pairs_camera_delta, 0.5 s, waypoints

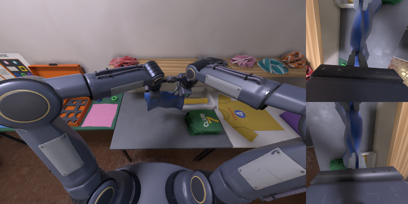R 138 -57 597, -15 28 95, -9 -96 27, 8. L 13 -45 589, 6 26 96, 9 96 -27, 11. Base. Head 0 48. Camera 773, 0 -67 -74

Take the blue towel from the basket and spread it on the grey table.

R: position x=+4 y=+0 z=+1 rotation rx=-0.1 ry=-0.2 rz=+0.0 grip=-3 | L: position x=+4 y=+0 z=+0 rotation rx=-0.1 ry=-0.2 rz=+0.0 grip=-5 | base forward=+0 left=+7 turn_left=+0.1 | head pan=+0.1 tilt=+0.0
